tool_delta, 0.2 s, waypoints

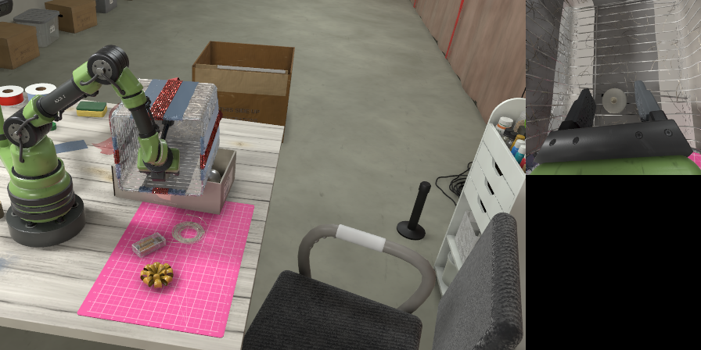R -203 656 1028, -5 69 72, 100 0 7, 63. Camera 791, 4 54 84, 100 -8 0

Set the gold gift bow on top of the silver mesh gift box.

R487498472500500500504
